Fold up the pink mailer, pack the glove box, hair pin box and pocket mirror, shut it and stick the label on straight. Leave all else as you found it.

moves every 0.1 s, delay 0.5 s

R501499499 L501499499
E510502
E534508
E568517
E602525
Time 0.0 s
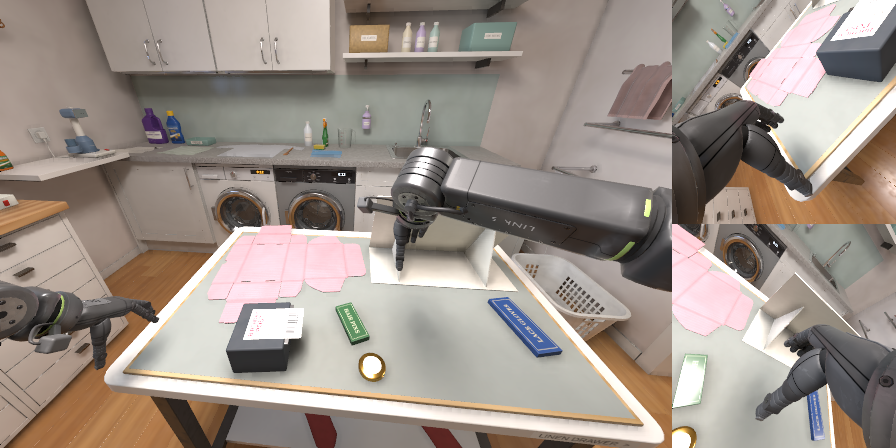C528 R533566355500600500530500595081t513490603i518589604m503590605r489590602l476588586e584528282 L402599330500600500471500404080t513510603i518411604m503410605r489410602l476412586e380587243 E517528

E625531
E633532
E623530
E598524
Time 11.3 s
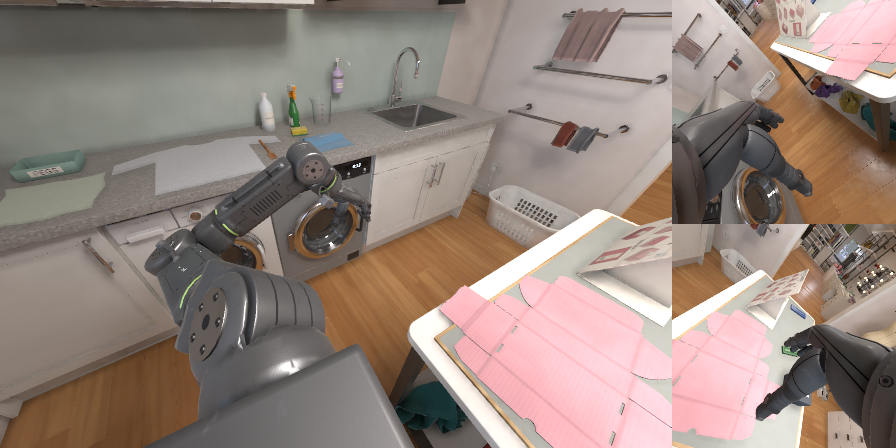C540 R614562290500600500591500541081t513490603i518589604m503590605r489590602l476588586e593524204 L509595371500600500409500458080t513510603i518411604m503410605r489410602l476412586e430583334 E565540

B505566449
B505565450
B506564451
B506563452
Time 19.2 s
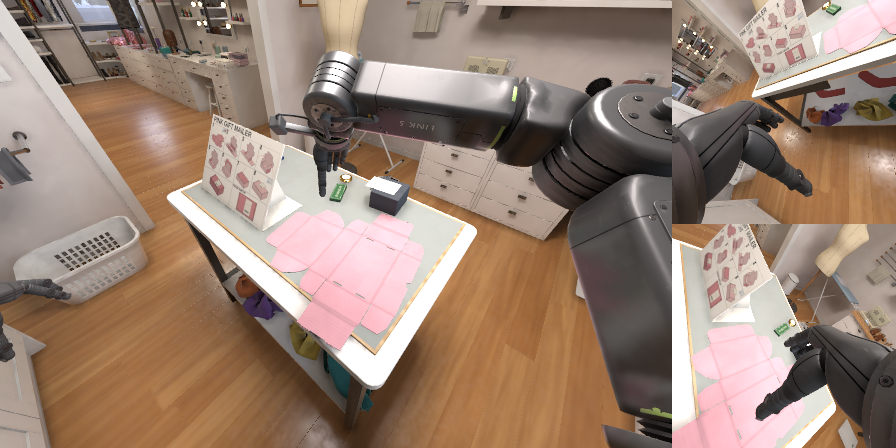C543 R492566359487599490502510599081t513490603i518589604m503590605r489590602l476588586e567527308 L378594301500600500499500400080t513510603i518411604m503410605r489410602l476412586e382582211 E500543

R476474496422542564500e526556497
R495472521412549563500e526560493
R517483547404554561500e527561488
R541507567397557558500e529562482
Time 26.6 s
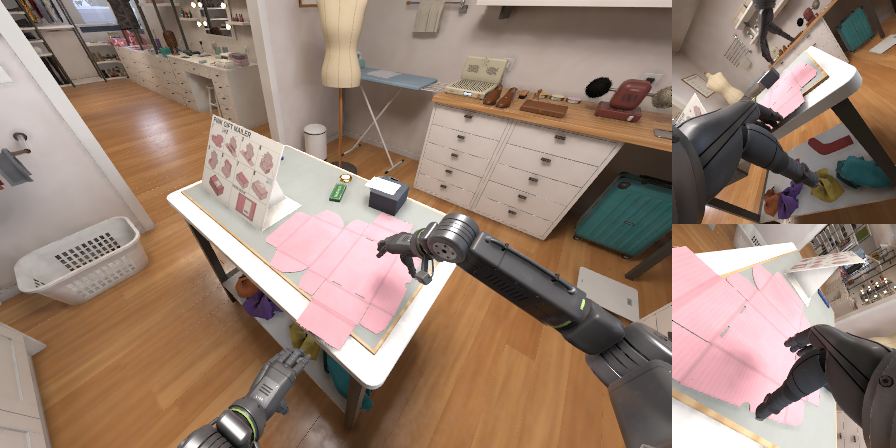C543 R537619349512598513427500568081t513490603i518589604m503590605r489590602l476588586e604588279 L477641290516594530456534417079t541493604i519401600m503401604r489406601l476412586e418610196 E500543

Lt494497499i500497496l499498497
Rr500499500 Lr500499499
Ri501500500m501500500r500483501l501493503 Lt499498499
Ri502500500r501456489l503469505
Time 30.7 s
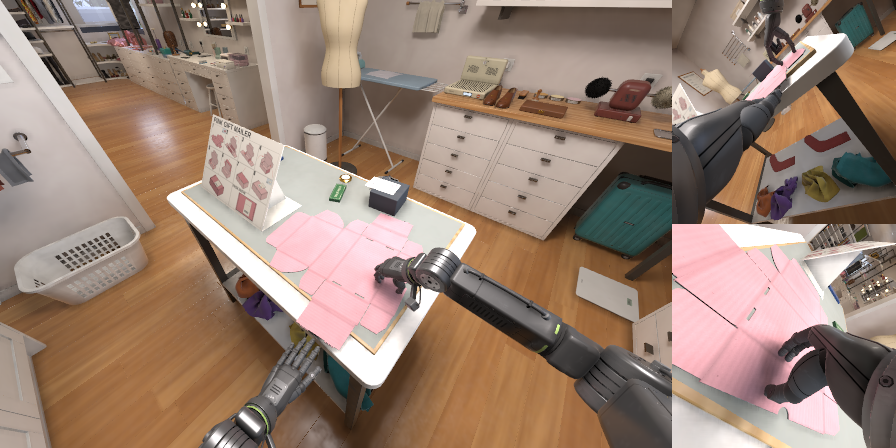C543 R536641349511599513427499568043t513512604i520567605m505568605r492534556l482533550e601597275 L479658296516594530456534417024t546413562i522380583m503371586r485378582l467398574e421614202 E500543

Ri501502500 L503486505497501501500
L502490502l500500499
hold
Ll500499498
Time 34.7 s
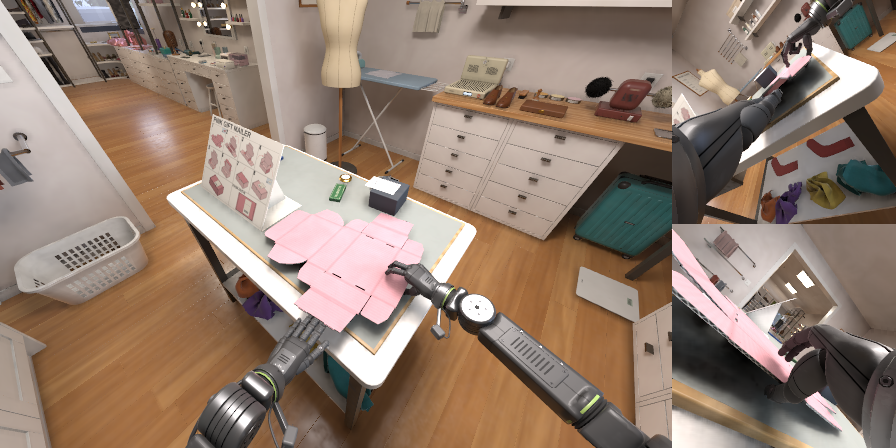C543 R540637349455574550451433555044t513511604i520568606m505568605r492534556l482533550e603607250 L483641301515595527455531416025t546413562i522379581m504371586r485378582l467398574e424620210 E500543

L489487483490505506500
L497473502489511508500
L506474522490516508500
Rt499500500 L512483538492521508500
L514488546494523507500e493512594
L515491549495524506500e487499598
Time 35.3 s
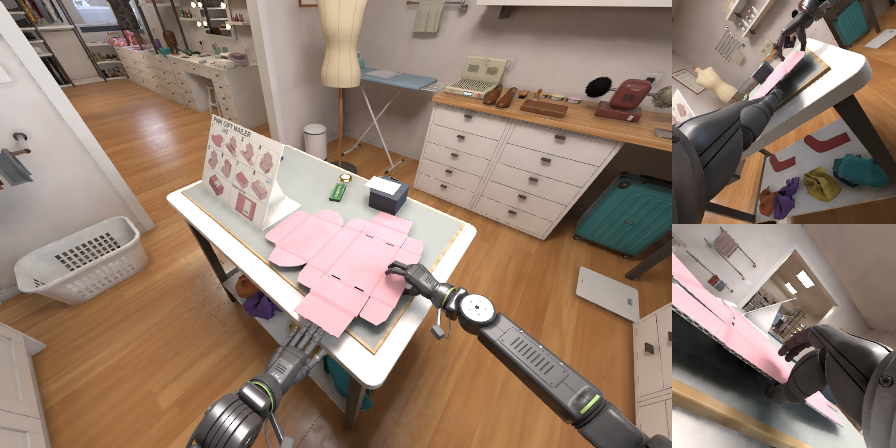C543 R540637349455574550451433555044t513511604i520568606m505568605r492534556l482533550e603607251 L480646297513596523453527416025t546413562i522379581m504371586r485378582l467398573e420617207 E500543

L515492550496524506500l500500499e483487598
L514493550496524506500e484476595
L513494550496524506500e488469590
L513494550496524506500l500500499e494463584
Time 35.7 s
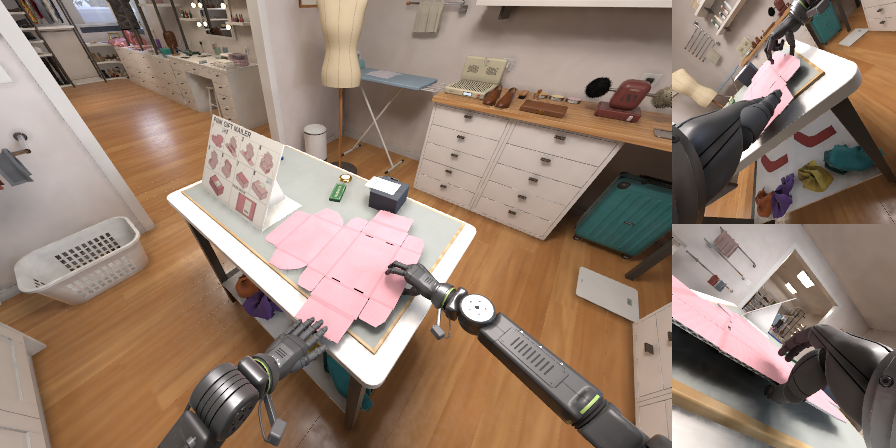C543 R540637349455574550451433555044t513511604i520568606m505568605r492534556l482533550e603607250 L481639303507599512438513423025t546413562i522379581m504371586r485378582l467398573e417622230 E500543

Rt500500501 L514493550496524505500e501460578
R500499499 L515493550496523505500l500499499e508457573
L515493550496523505500l500497497e515455568
L515493551496523506500e523454563
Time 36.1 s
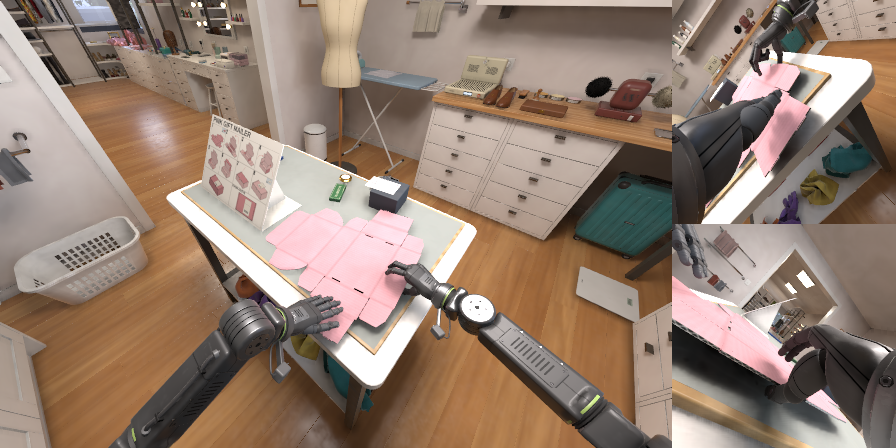C543 R540637349455574550451433555044t512511604i520568606m505568605r492534556l482533550e603607250 L487637318502600506419505441025t546413562i522379581m504371586r485378582l467399575e413617260 E500543

L515494550496523505500e530454557
Rt501500499 L513504541497518505500l499498498e531462544
L511515529499513505500l499498498e528474530
L507523517e521488516
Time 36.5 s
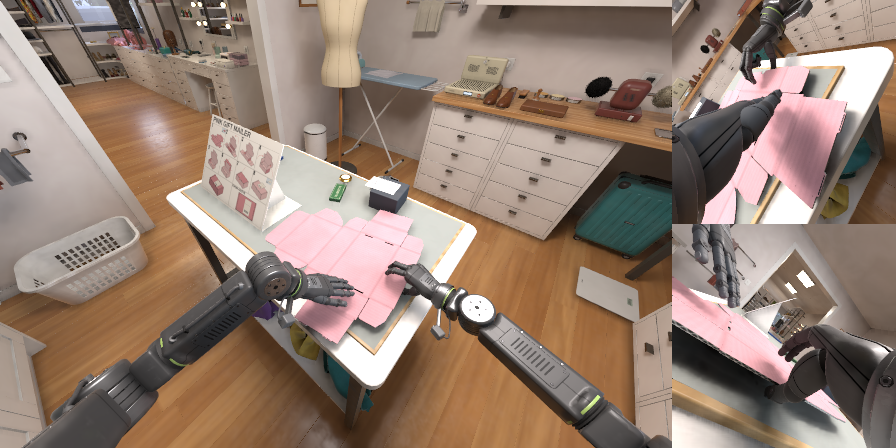C543 R540637349455574550451433555045t512510605i520568606m505568605r492534556l482533550e603607250 L491636333496600501407496465025t546413562i522379581m504371586r485378582l467400576e415605284 E500543

Rt500501500 L504525508l500498498
Rt500501500 L501525503l500500499
L501523500
L500517500m499501501
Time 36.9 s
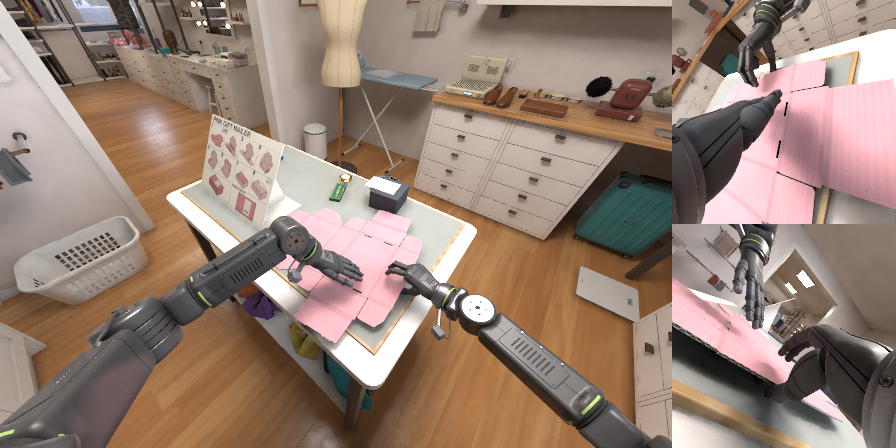C543 R540637349455574550451433555044t513511605i520568606m505568605r492534556l482533550e603607249 L496636348489599497401489488025t546413562i522379581m504371586r485378582l467397572e424592299 E500543

Rt500502500 L500511499l500499499
Rt501503500
L500506499i500502502m498503504
Rt502504500 L500505499499500504500l500499498
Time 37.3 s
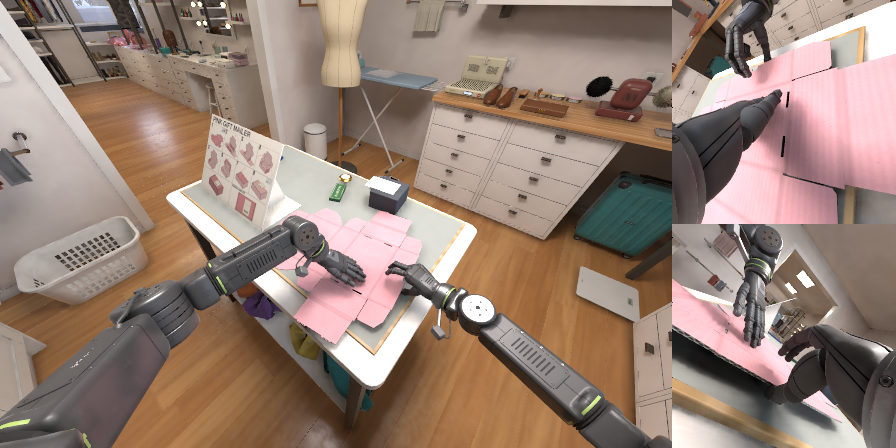C543 R540637349455574550451433555045t513510604i520568606m505568605r492534556l482533550e603607250 L497644351487599499401487492026t546413562i522379581m505370584r485378582l467397571e428592300 E500543

Lm497504505
Li500501501m497505506r499501502
Rt502505500 Lm497506507l500499499
R501498499501500501500 Lm497508509
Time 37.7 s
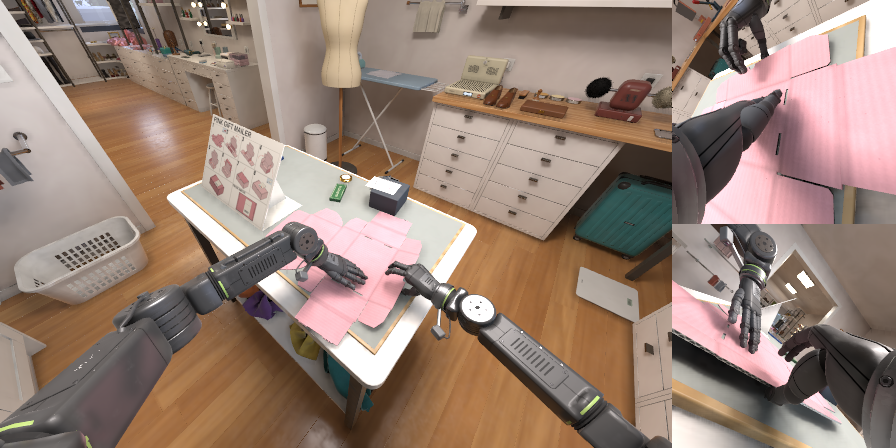C543 R540637349455574550451433555046t512509604i520568606m505568605r492534556l482533550e603607250 L498646352490599499401490492027t546413562i522378580m505368581r485378581l467397572e428594300 E500543

R503498497503500503500 Li501502501m497508510
R504494496504500504500t502506500 Lm497508510l499499498
R503487497505501505500 Lm497509510
R499481500505501504500 Li500501501m496509510
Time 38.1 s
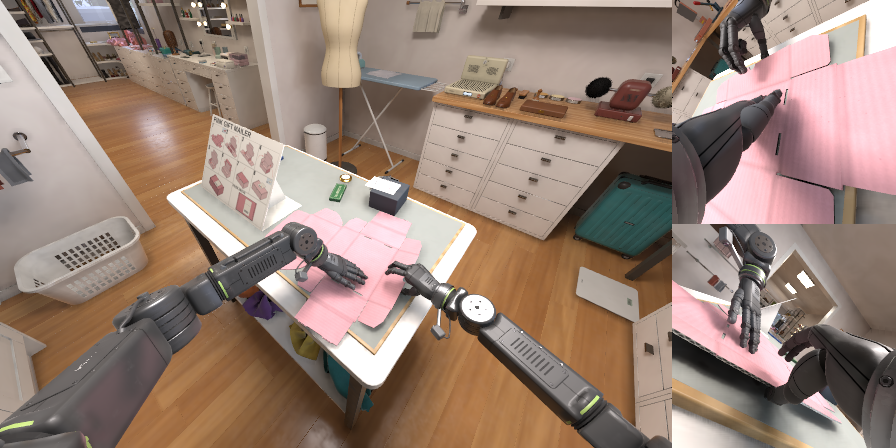C543 R540637349455574550451433555046t512509604i520568606m505568605r492534556l482533550e603607250 L498646352490599499401490492027t546413562i522379580m505368581r485377581l467397573e428594300 E500543

R495478503504500503500 Li500501502m496510510l500499499
R491478506502500502500 Lm496510511r500501500l500499499
R487478508t501507499 Lr500501500
R484481510 Lr500500499l500499498
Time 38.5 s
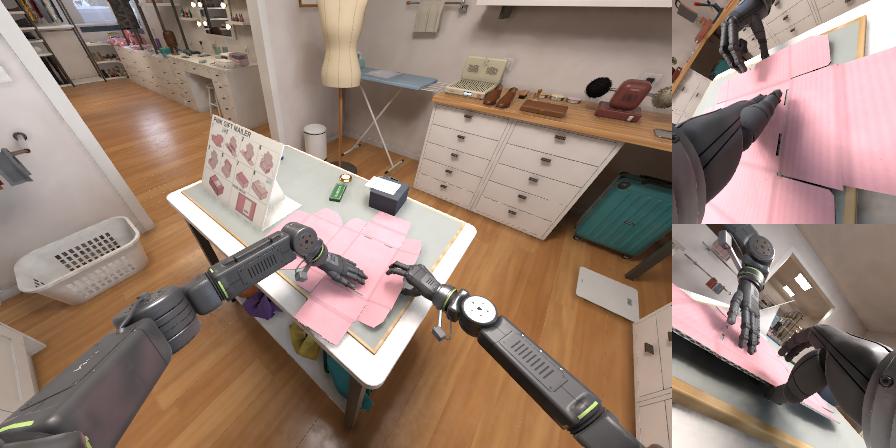C543 R541637349453571552453430553045t513510605i520568606m505568605r492534556l482533550e600610247 L498646352490600500401490492026t546413562i523380581m504368582r485378582l467397572e428594300 E500543

R482484511 Lm497511511r500500499
R480489512t501509499 Lm497511511r500500498
R479492513t501510499 Lm497511512r500500498l500499499
R478497514 Lm497512512r500499497l500499499
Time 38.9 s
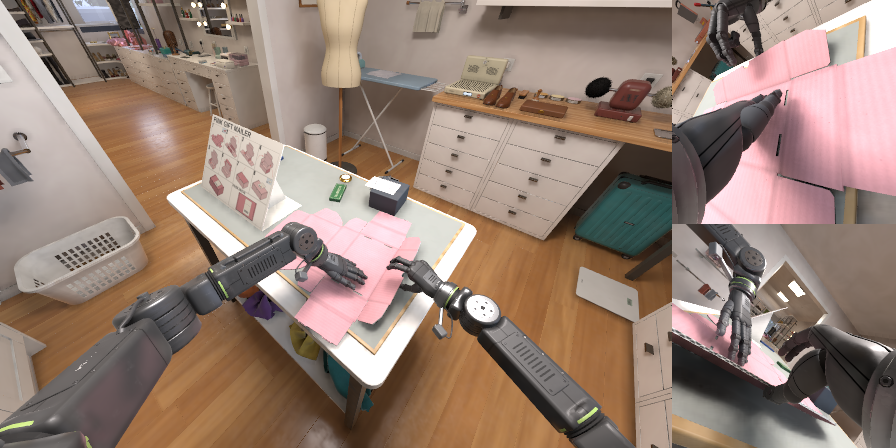C543 R539630350450567555455426550047t513509605i520568606m505568605r492534556l482533550e600610248 L498646352490600500401490492026t546413562i523380582m504369583r485379583l466396571e428594300 E500543

R478500514498500498500t501509500 Li499500500r500498496
R477503513496499497500 Li499499500r500497495l500499498
R480504513494500494500t501506500e515448554 Lr500497494
R482506511492500493500e511442556 Li500499499m497513513r500496493
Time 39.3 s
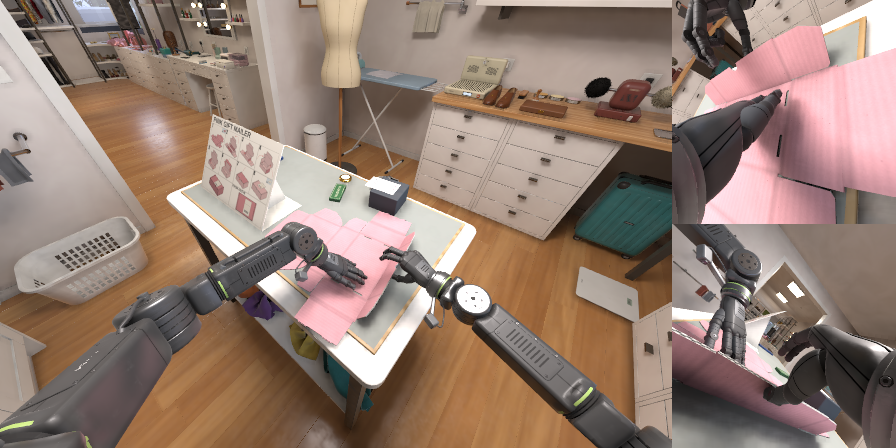C543 R533625354450567555456426550046t513510604i520568606m505568605r492534556l482533550e602606256 L498646352491600500401491492025t546413562i523381583m504370584r485380584l467397572e428594300 E500543

R487508510491500492500t502504500e506442552 Li500502502m497514513r500497493l499499499
R492511508491501491500t503504500e499453542 Li500503503r500498496l499499499
R495510507492501492500t503502500e496464532 Li501499498r500501501
R496508505494500494500e495476522 Lm497514513r500502503l500499499
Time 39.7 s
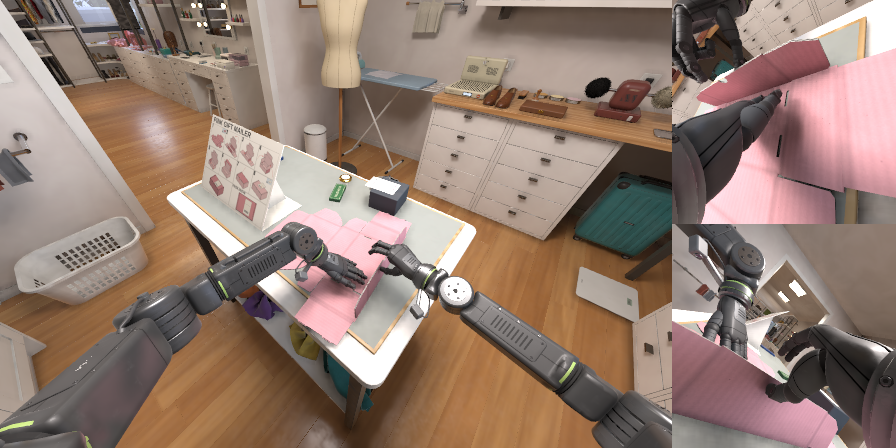C543 R526625358451569553454428552041t512514604i520568606m505568605r492534556l482533550e604598268 L498646352491600500401491492026t546413562i522380582m504369584r485379583l467396572e428594300 E500543

R497505503t501498500e496487513 Li501498496m497514513r500502504
Rt500496501e497495506 Li501498496
Rt500495501 Li501498496m497515514
Rt499494501 Li501498496
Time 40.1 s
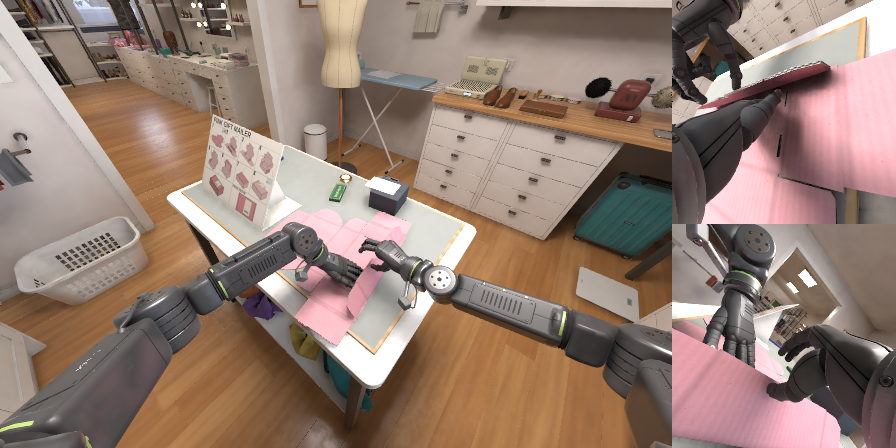C543 R522628361457577547449436558039t513516604i520568606m505568605r492534556l482533550e605582283 L498646352491600500401491492024t546413562i522382584m503370584r485376578l466396571e428594300 E500543

Rt499495500 Li501498496
Rt499495500 Li501498496m497516515
Rt499496500 Li501499496
Rt499496500 Li500500498
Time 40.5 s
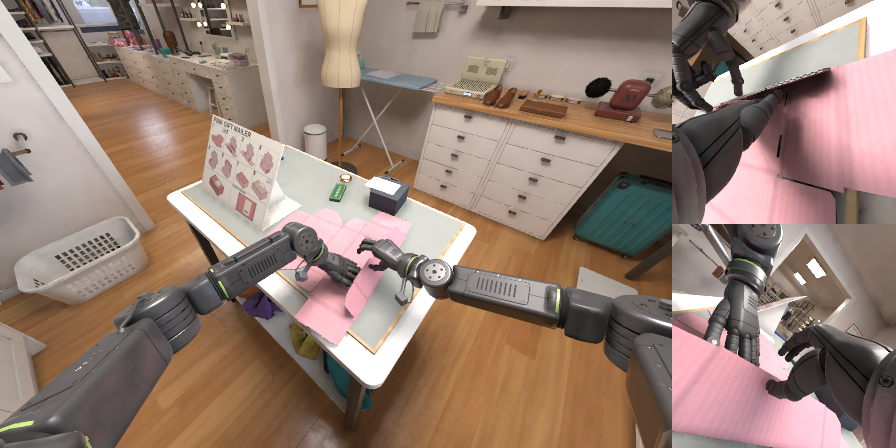C543 R522629362460581544446441560039t514516604i520568606m505568605r492534556l482533550e605578286 L498646352491600500401491492025t546413562i522381583m503370584r485377581l466396571e428594300 E500543

R500500500500500500500 Li500500499m498517516
R505496500499500499500 Li499500501
R511491499497500497500t500499500
R518489495495500495500
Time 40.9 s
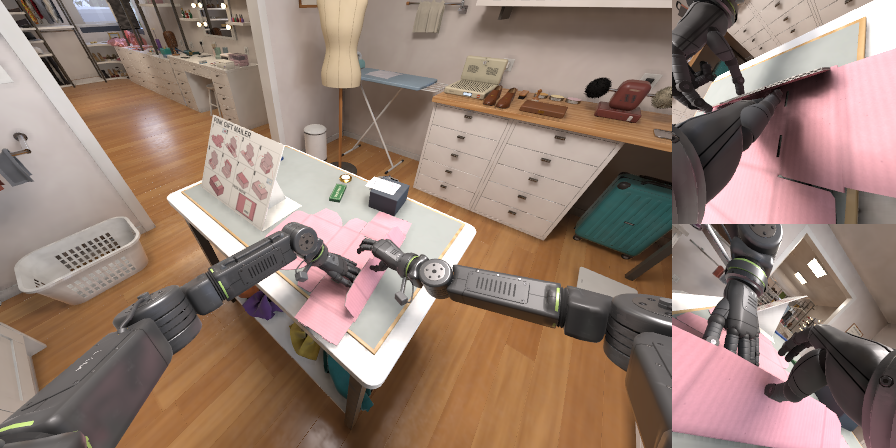C543 R522629362461581544446441560043t513512605i520568606m505568605r492534556l482533550e605578286 L498646352491600500401491492025t546413562i523380582m503370584r485378582l466396571e428594300 E500543

R522492490492500494500
R524499486490500491500t500503500
R524505486488500490500t500504500e503455508
R518506489491500492500t500504500e500464508
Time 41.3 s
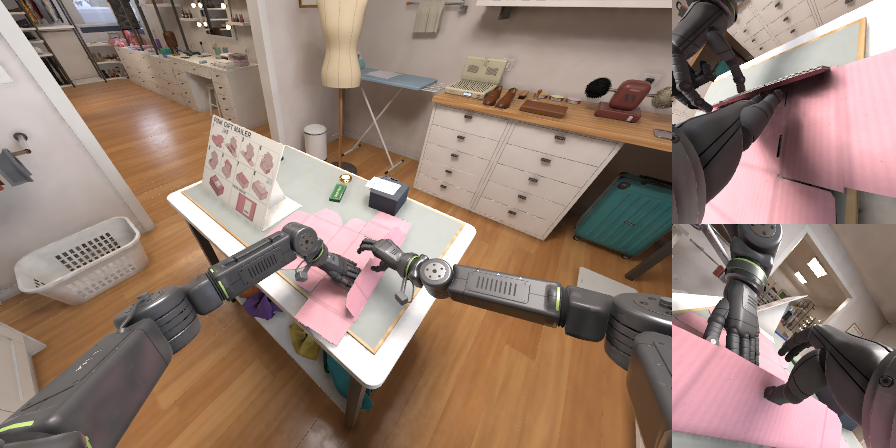C543 R523629362461581543446442561047t512508605i520568606m505568605r492534556l482533550e606576286 L498646352491600500401491492026t546413562i522379581m503370584r485378582l466396571e428594300 E500543

R511504494494500495500e498478506
hold
Lm498519516
hold
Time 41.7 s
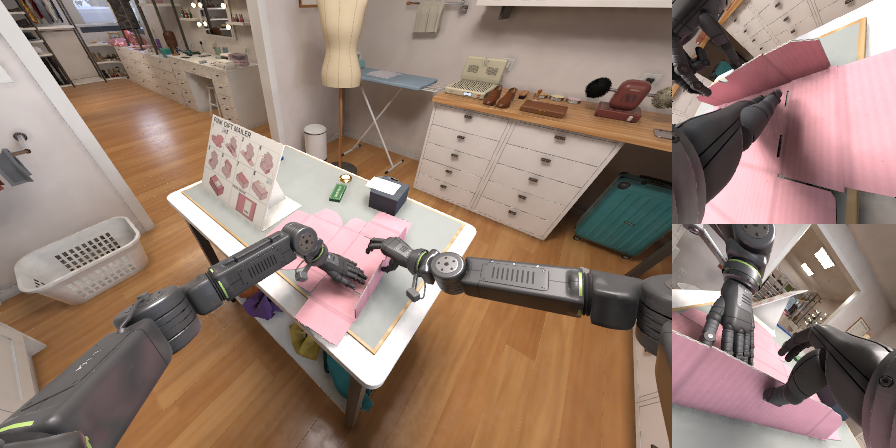C543 R529627358467587536442451565047t513508605i520568606m505568605r492534556l482533550e609563287 L498646352491600500401491492025t546413562i522380582m504370584r485378582l466396571e428594300 E500543

Lm497518515
Lm498518515
hold
R499500500 Lm498518516
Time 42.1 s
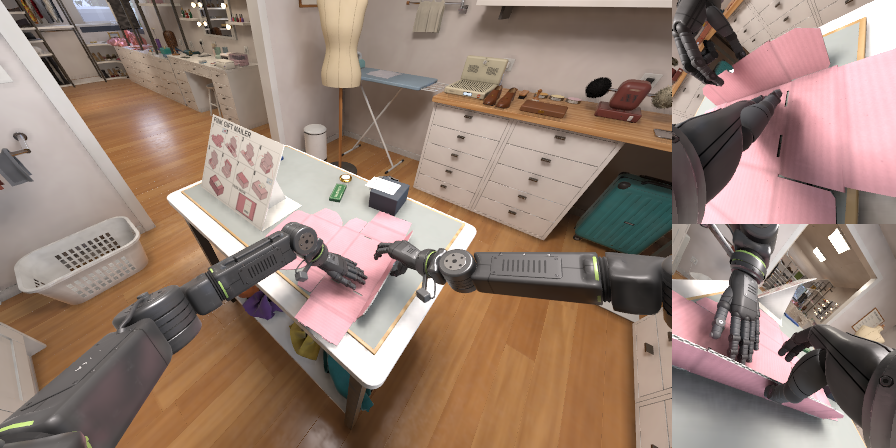C543 R534629356472591531440459568044t513511605i520568606m505568605r492534556l482533550e609558288 L498646352491600500401491492025t546413562i522380582m504370584r485378582l466396571e428594300 E500543

Lm498519516
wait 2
R500502500500498499500t500505500i500495500m500495500 L492488495499498504500
R501504498499496499500 L484471491499496503500
R501505497499494498500i500495500m500495500 L467468483501491499500m498518515
R501505495499493498500t500498500i500494500m500495500 L452476475502486493500m500512509
R501504495499493498500i500494500m500495500 L440489469503483489500m501489492
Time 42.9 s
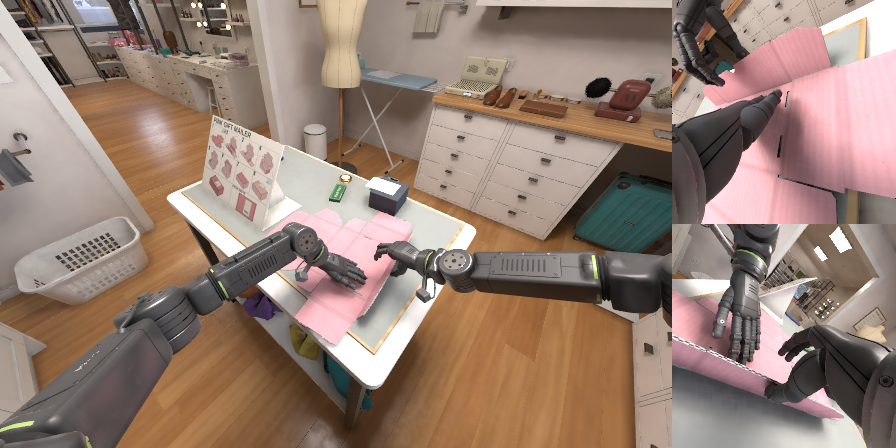C543 R533629356472591530439459568044t513511605i520568606m505568605r492534556l482533550e608558288 L498646352491600500401491492025t546413562i522380582m504371585r485378582l466396571e428594300 E500543

R501504495499493499500i500494500m500495500 L435498466503481486500m502485488
R501505496499493499500i500494500m500495500 L435503467503481486500m502484486
R502506496499494499500i500494500m500495500 L438506469504480486500
R502506496498494498500i500494500m500495500 L445511473504480487500
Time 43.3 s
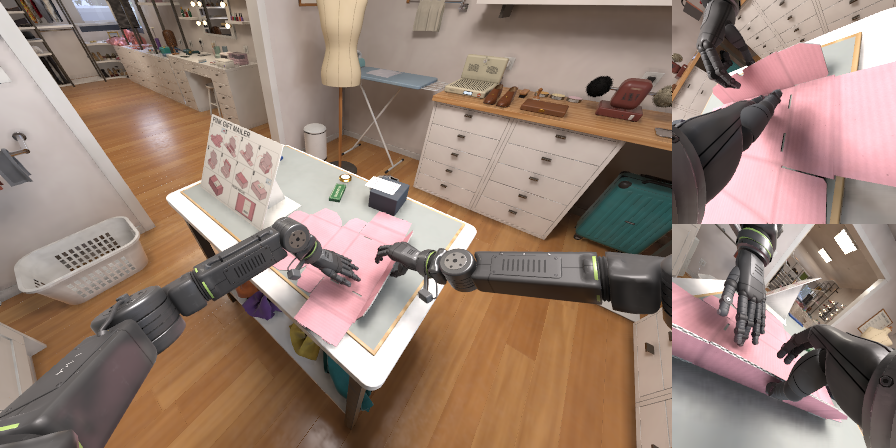C543 R534630355472592528435461565034t513515605i520561606m505561605r492534556l482533550e608558287 L490638347493600500401493485015t546413562i522380582m501390601r485378582l466396570e416592295 E500543

R502505496498494498500i500494500m500495500 L452516477505480488500
R502505496498493498500i500494500m500495500 L459520481506479489500
R502505496499493499500i500494500m500495500e500511498 L465524484506479490500
Ri500493500m500495500e500511498 L473531490506479491500
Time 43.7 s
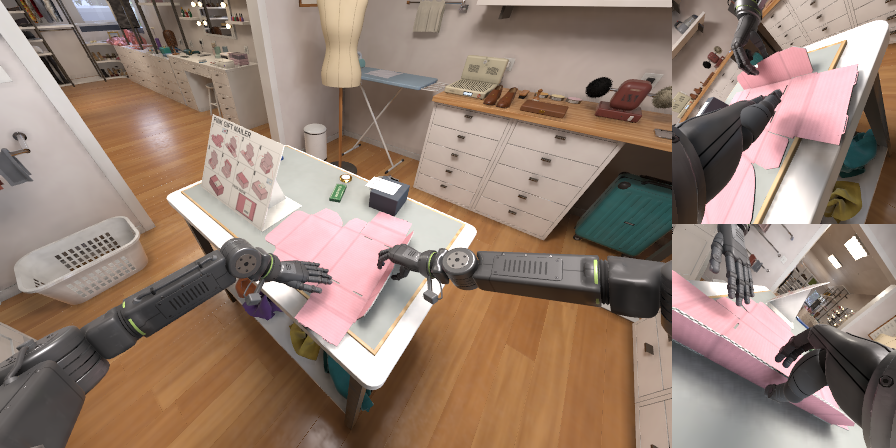C543 R534632354471593525430462561030t513512605i520554606m505555605r492534556l482533550e609561286 L471639338508600504407509465024t546413562i522380582m504372587r485378582l466396570e395593277 E500543

Rm500495500 L481534496505480493500
R501500499m500495500 L489527499504486495500
Rt500509499i499497499m500498499 L495516500
Rt501521496i497492497m499494496r500500498l501500498
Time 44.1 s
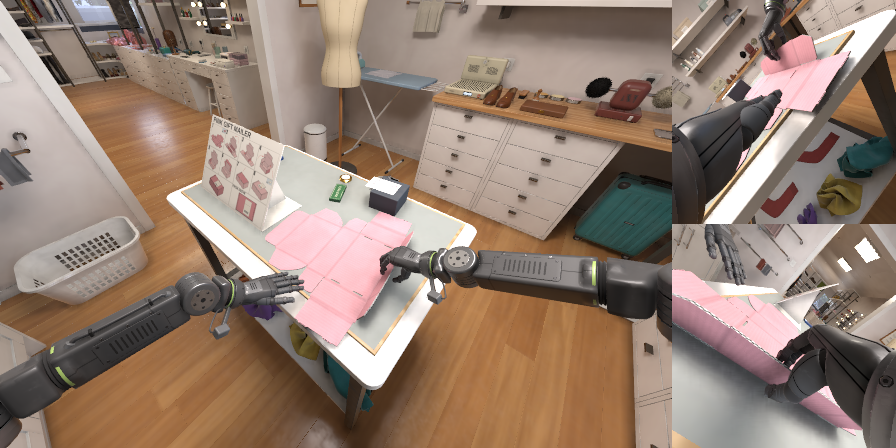C543 R535634353472594520425465556023t513512605i520547606m505549605r492534556l482533550e609562286 L458644333519597513419523445025t546413562i522380582m504372586r485378582l466396570e384590260 E500543

R500500499t503532490i496486493m499489492
Rt504532486i495484491m499487491r500500497l501500498
Rt503525489m500491494l501500498
R500499499500500499500t503527488i495484491m500488494r500500498
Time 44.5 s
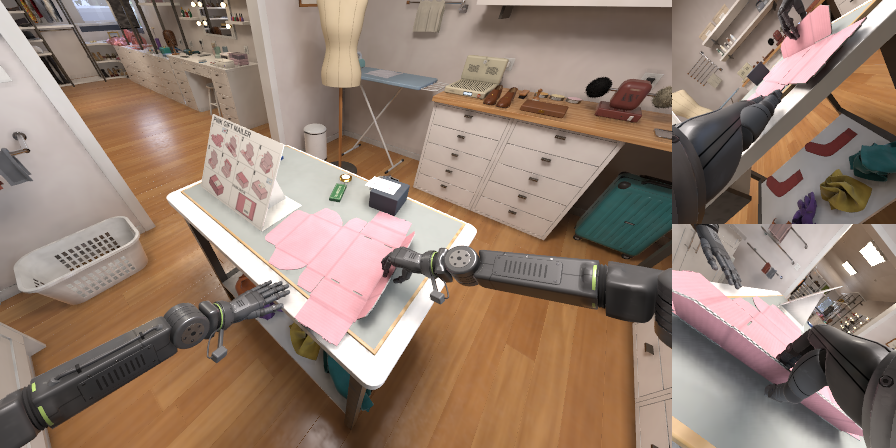C543 R535634353471594520424465554016t513513605i520542605m505543605r492534556l482533550e610564286 L453653332523595521432531434025t546413562i522380582m504372586r485378582l466396570e383593253 E500543

Rr500500498l500500498
Rt503528487m499487494r500500498l500500498
Rt504529486m499488493r500500498
Rm499488492r500500498l500500498 L501499499
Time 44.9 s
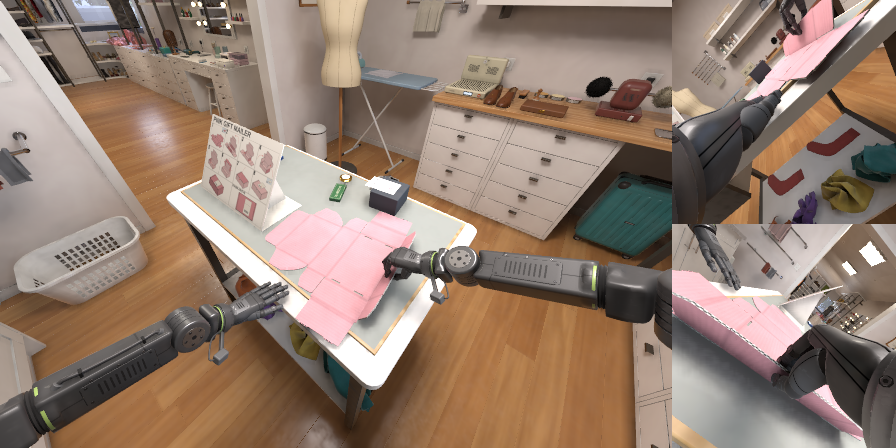C543 R535634353471594520424465554000t513528602i519538604m504538601r492534553l483533548e610564285 L453653332522595522432531433025t546413562i522380582m504372586r485378582l466396570e384593253 E500543

hold
Rr500501498l500501499
hold
hold
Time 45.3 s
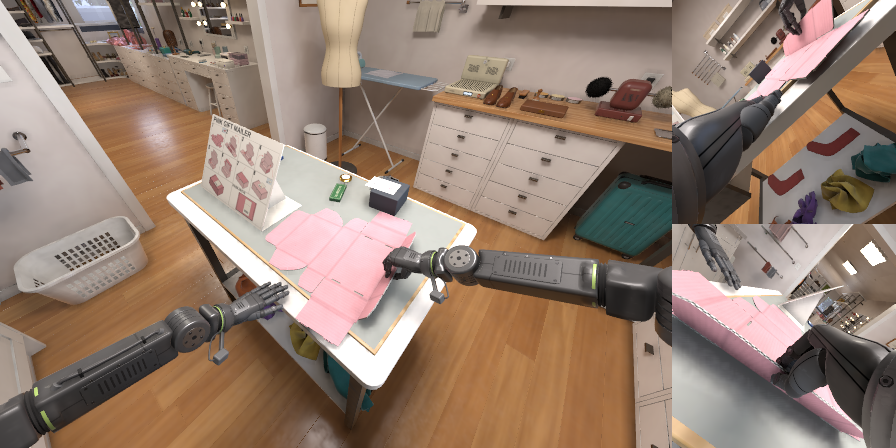C543 R535634353472594520423466554000t513527603i519537604m505537603r492534550l482533545e610563286 L453653332522595522432531433025t546413562i522380582m504372586r485378582l466396570e384593253 E500543

R499491498
R498481497r499501499l500501499
R497471497
R496467497
R496466497
R496468497 L501500501
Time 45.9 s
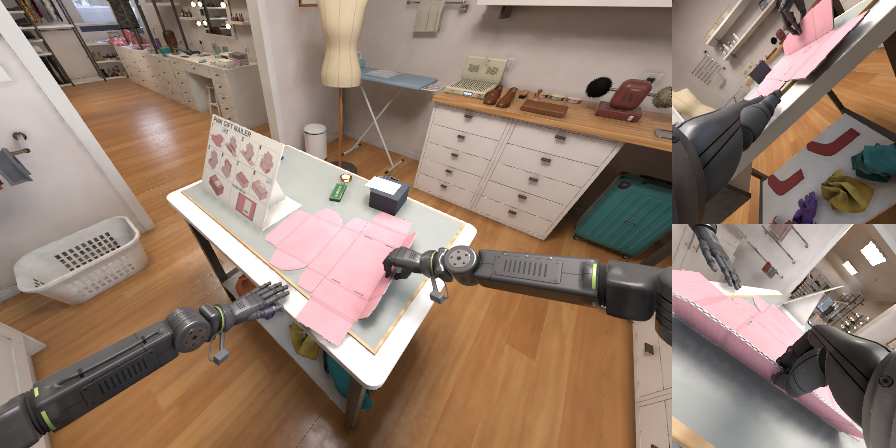C543 R535634352472594520423466554000t513527603i519537604m505537603r492535548l482534544e610562286 L453653332522595522432531433025t546413562i522380582m504372586r485378582l466396570e384594253 E500543

R497477497 L507500512
L514500525
R500495499 L517501539501501499500
L515501548502504499500
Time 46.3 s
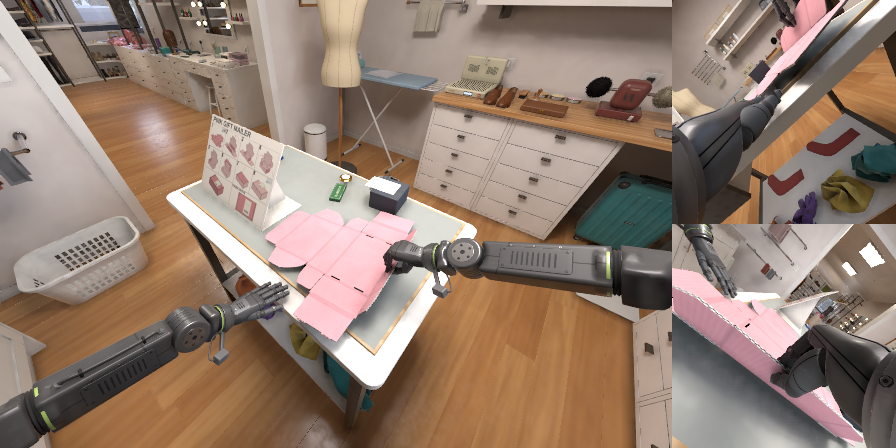C543 R534624352472594520423466554000t513527603i519537604m505537603r491536547l482535543e610553287 L453653332522595522432531433025t546413562i522380582m504372586r485378582l466396570e384594253 E500543

L509502555504506497500
R500500499 L502501560506508494500
R500508498 L496499564508507491500
R500518497 L493497561510507489500
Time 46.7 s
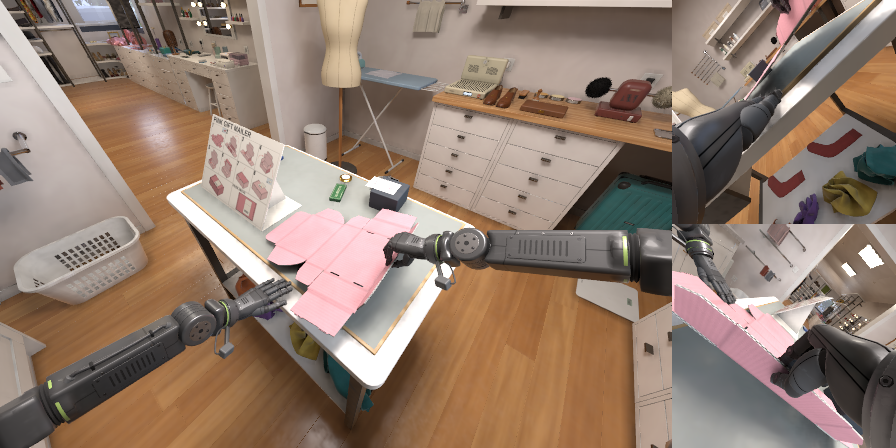C543 R533619351472594520423466554000t514527603i519537604m505537603r491536547l482535543e610548287 L456654339523595522432531433025t546413562i522380582m504372586r485378582l466396570e387597258 E500543

R501525497 L495496544508504491500
R501529497 Lr501502502
R501529496 Lr500500499
R501528496 Lm500500499r500500499
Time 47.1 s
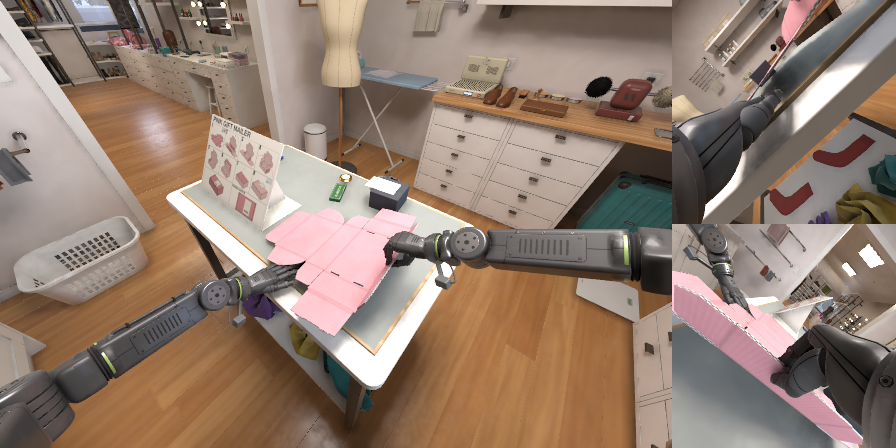C543 R533619351472594520423466554000t514527603i519537604m505537603r491536547l482535543e610548286 L458655357529593523429537440025t546413562i522380582m504371586r485378582l466396570e397600271 E500543

R500520497
R501512498 Lm500499499
R500504499 Lm499500500
Lm500499500
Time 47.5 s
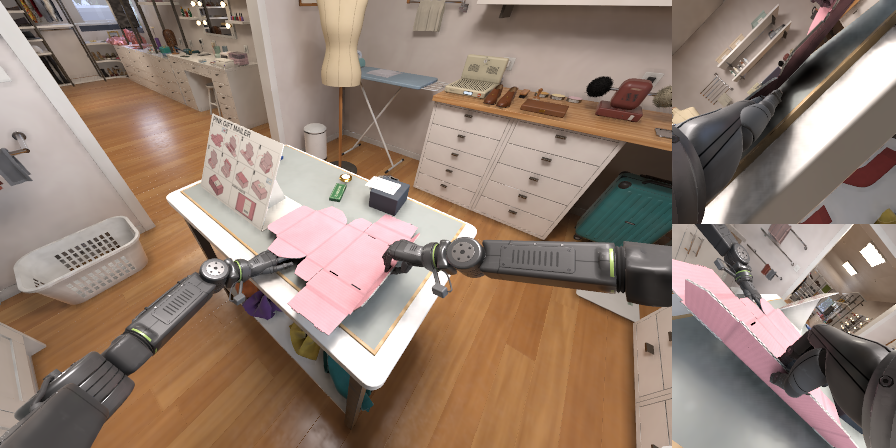C543 R534628351472594519423466555000t514527603i519537604m505537603r491536547l482535543e610556286 L457654368537588528430547446025t546413562i522380582m504372586r485379583l466396570e406604276 E500543

hold
Li501500500
hold
Li501499499m500501500
